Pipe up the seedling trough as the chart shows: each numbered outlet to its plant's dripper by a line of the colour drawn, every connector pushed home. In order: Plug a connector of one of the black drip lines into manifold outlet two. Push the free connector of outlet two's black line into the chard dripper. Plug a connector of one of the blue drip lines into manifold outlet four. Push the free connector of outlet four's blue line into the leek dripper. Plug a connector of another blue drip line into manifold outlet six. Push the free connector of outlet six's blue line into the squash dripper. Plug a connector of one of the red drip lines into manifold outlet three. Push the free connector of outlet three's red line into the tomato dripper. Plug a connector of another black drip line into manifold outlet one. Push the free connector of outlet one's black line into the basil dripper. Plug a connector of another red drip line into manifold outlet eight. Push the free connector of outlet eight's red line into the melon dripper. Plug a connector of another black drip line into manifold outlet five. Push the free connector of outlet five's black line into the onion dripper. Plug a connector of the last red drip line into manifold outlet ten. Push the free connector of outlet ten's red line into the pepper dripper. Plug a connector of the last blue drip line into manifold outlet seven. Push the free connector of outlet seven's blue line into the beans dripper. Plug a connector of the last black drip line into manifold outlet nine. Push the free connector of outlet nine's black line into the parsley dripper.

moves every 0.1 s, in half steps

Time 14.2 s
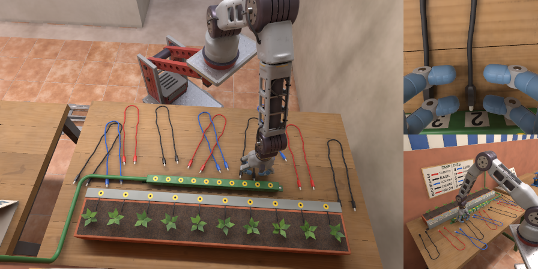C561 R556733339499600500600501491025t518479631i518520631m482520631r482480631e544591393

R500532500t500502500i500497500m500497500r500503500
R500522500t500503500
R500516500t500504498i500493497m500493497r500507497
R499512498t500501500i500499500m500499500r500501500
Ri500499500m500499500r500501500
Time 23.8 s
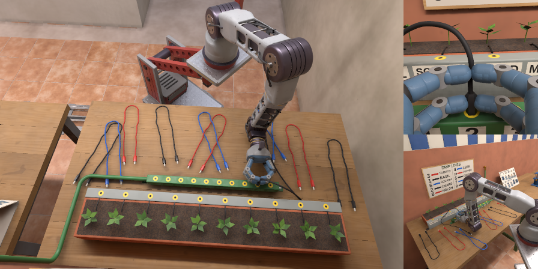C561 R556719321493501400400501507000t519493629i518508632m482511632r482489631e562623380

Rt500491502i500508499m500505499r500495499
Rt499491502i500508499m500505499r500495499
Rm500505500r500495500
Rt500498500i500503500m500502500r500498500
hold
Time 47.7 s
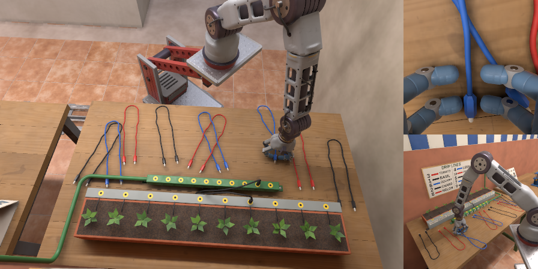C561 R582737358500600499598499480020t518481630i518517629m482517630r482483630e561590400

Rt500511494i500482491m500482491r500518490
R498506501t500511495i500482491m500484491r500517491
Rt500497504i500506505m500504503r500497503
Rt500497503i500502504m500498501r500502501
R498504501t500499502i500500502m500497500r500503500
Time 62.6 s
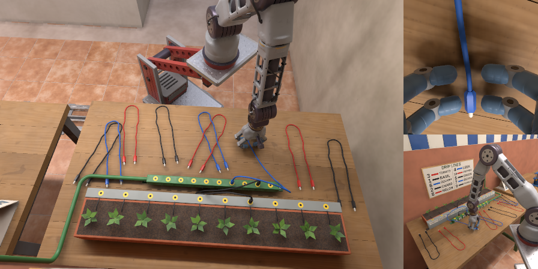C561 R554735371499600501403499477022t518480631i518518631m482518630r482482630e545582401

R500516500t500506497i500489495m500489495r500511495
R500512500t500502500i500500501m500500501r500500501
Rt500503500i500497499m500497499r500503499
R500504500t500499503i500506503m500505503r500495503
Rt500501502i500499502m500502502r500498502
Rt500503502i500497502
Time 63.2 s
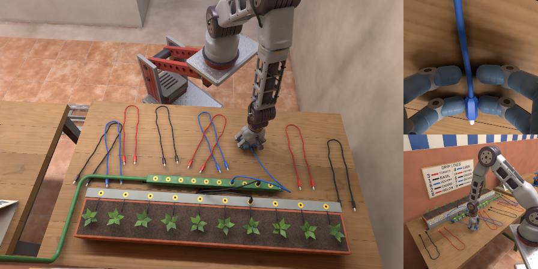C561 R554737371499600501403500477013t518484629i518514629m482515629r482485629e546584400

Rt500504501
Rt500504501i500496501
Rt500504501i500496501
Ri500496501
Rt500503501i500496501
Rt500503501i500495501
Rt500503500i500495500
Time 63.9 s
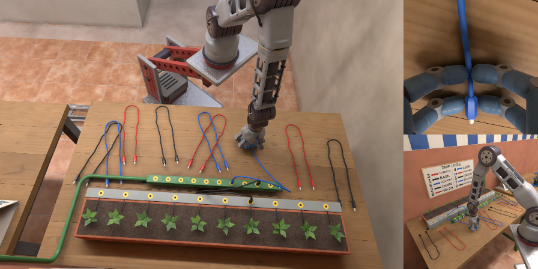C561 R554737371499600500403499477002t518490631i518508631m482515630r482485630e546584400

Rt500499500i500499500m500499500r500501500
Rt500507496i500488493m500488494r500512494
Rt500514490i500478484m500477486r500522486
R501508502502500499500t500518486i500473477m500473479r500527479
Ri500474479m500475482r500525482
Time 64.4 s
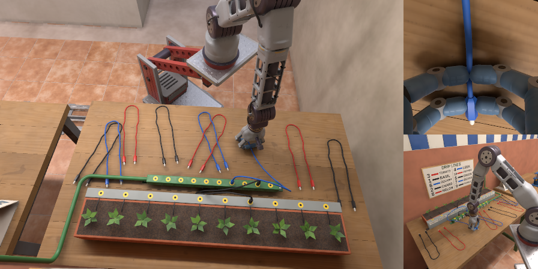C561 R554737371500600501403500477000t518492628i518506628m482512628r482488628e546584400

R500500500t500515490i500477483m500478486r500522486
R500492500t501511493i500481488m500482490r500518490
R500484500t501509494i500484490m500485492r500515492
R501474502t500511494i500483490m500484491r500517491
R501466502t500511493i500482488m500483490r500518490
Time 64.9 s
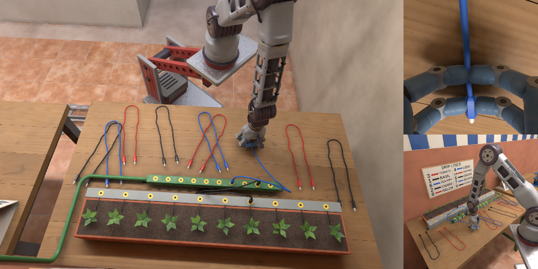C561 R554733371500600501403500477000t519492629i518505629m482511629r482489629e545582402

R500466500t500512492i500481487m500482489r500518489
R500474500t500513492i500480486m500481488r500519488
Rt500513491i500479485m500480487r500520487
R500496500t500514491r500521487
Rt500514490i500478484m500479486r500522486
Rt500515490i500477483m500478485r500522485
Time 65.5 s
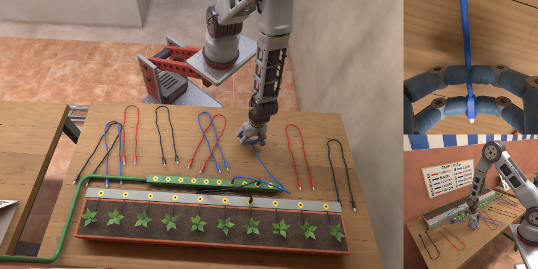C561 R554729371500600501403500477000t519493629i518505629m482511629r482489629e544578406

Rt500515489m500477484r500523484
R499490498497500499500t500516489i500476482
R499472494495500498500t500516488i500475481m500476483r500524483
R498438486488502497500i500475480m500475482r500525482
R493402475480504494500t500517488
R484374465467506491500t499517487i500474479m500474481r500526481
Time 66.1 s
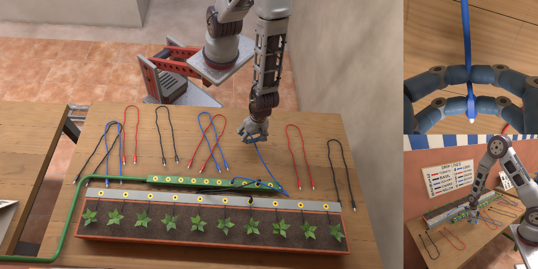C561 R553717368502600493402500478000t519493629i518505629m482511629r482489629e540570415

R477368455460508490500i500473478m500474480r500527480
R473374451454508490500t500518486m500473480
R468380444449508490500
R462384441448510491500
R456390437446510492500
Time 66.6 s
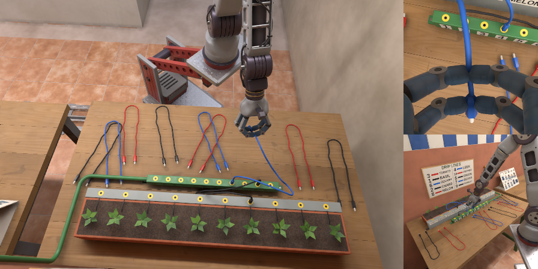C561 R546685354508588453401501485000t519493629i518505629m482511629r482489629e530556443

R450398430444510493500
R444404426443510495500
R437412419443512495500
R432422414442512498500i500473477
R428438410442512498500
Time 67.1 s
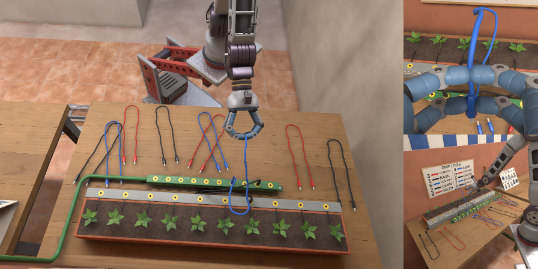C561 R532660333506555417400500493000t518493629i518505630m482511629r482489629e526554449

R422454406441512501500
R417480401441512501500
R414512399442512502500
R418554408446510503500
R427594428456508500500
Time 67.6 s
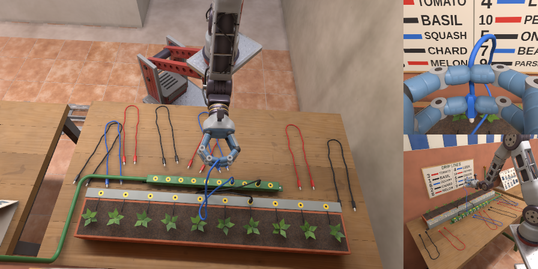C561 R511656309497510401400499503000t519494629i518505630m482511629r482489629e518567418

R442624450467506500500
R457644469480504500500t500517488
R473650484491502500500
R485638496501502497500
R493612503507502497500
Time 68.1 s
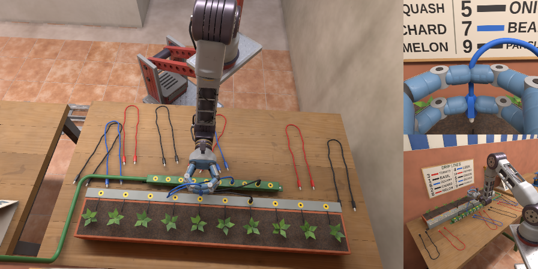C561 R501689302494495400400500506000t519495629i518505630m482511629r482489629e508600386

R496574506508500498500
R500544504506500499500
hold
R500504500
hold
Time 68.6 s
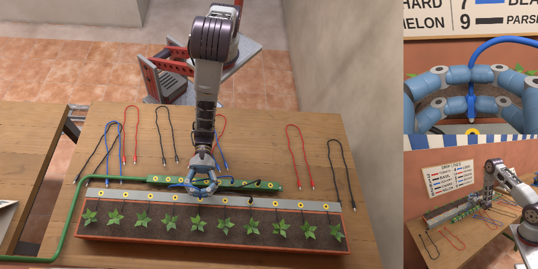C561 R500700303494499400400501506000t519495629i518505630m482511629r482489629e507607382

hold
hold
hold
R501508502
R502518505501500502500
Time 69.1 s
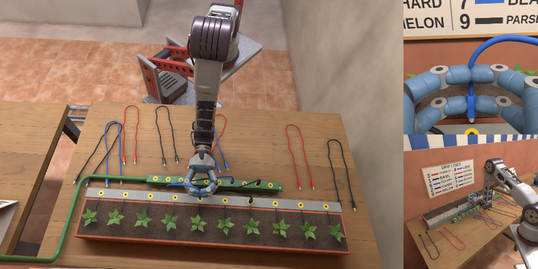C561 R500701303494499400400501506000t519495629i518505630m482511629r482489629e507607382

R502522505
R502520504
R500516500
R499512498
R499510498
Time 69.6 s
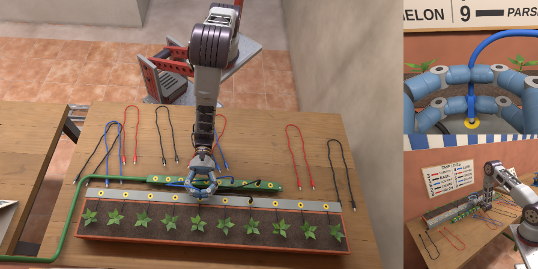C561 R500705303494499400400500506000t519495629i518504630m482511629r482489629e507611380

R501510497
R501510497
R500512500
R500516500
R500520500
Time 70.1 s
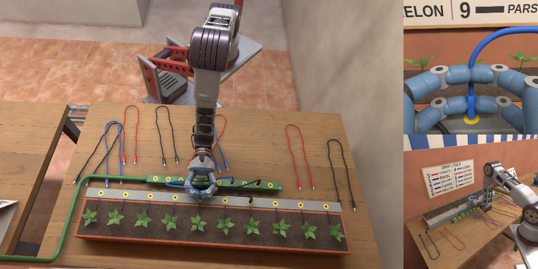C561 R500707303494499400400500506000t519495629i518504630m482511629r482489629e507613379

R501526502
R501528502
R501522502
hold
R501514502
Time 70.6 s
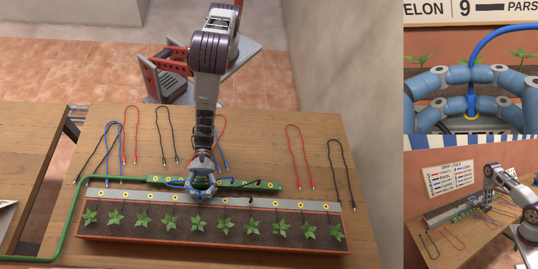C561 R500709303494499400400500506000t519495629i518504630m482511629r482489630e507615378

R500506500
R500502500
R500500500
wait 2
Rt499515489i500476480m500475482r500525482
Rt500506495i500488490m500485491r500515491
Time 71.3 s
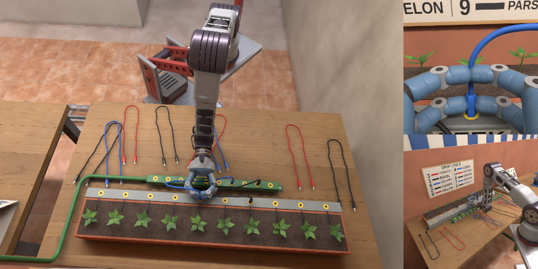C561 R500709303494500400400500506000t518494629i518504630m482511630r482489630e507614378

R502498499t500494501i500505499m500499499r500501499
Rt500490502i500511501m500504501r500496501
Rt500490502i500512501m500505501r500495501
R499500498t500492501i500511500m500505501r500495501
Rt500498500i500505500m500503501r500496501
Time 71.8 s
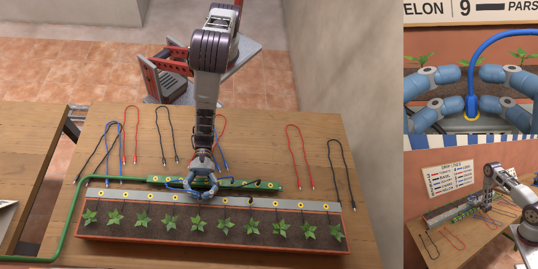C561 R500708303494499400400500506018t519483631i518517630m482516630r482484630e507614378

Rt500501500i500501500m500500501r500497501
R500500504t500501500i500499500m500499500
R501500511i500498500
R501500522t500497500i500502500m500503500r500495500
R503498531t500496500i500503500m500504500r500494500
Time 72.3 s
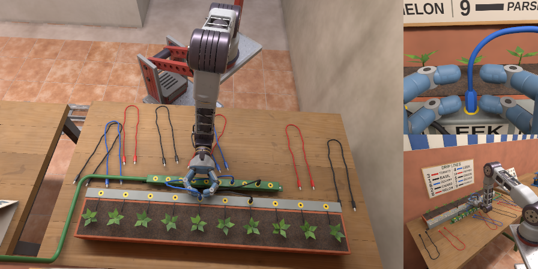C561 R501708306494499400400500506019t519482631i518517630m482517631r482481631e507614378

R502494543
R503488554t500495500i500505500m500505500r500493500
R504482575t500493500i500508500m500508499r500491499
R506476600t500492501i500508500m500508500r500491499
R509472606504500509500t500495500r500495499
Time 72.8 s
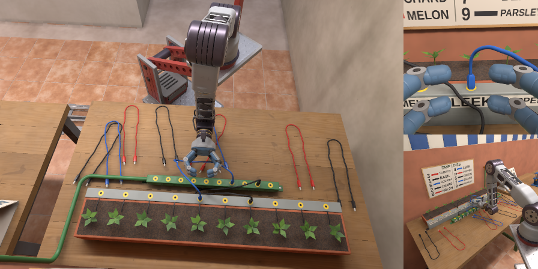C561 R502704325493500400400500507037t519473631i518526631m482526631r482470630e505610381

R512472589514498526500r500498500
R514474560523494545500r500501500
R518482534529492559500r500503501
R523490516533488566500
R527496510534482570500r500502500
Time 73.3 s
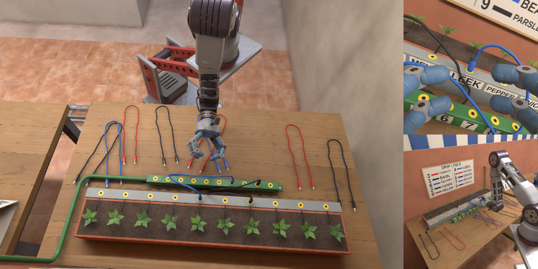C561 R507700337496520402411456495040t519472631i518528631m482528631r482471631e507594390

R527500510534478570500
R527504510533474568500
R527506510533470568500
R525508511533468566500
R525510511532464565500
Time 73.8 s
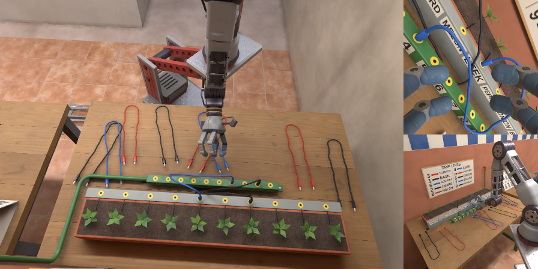C561 R513702339499546411456420459040t519472631i518528631m482528631r482472630e515579402

R523510512531462563500
R522510510530458561500
R521512512529456559500
R518514511530452557500
R518514511532450556500
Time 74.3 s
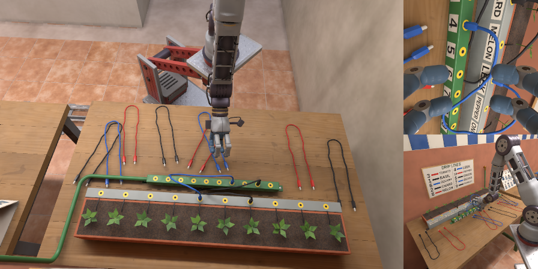C561 R519706343501568426520428434040t519472631i518528631m482528631r482472630e520572411

R517514512531448554500
R517514512531444549500
R515514513532442545500
R514514511533440542500
R511512510530444537500
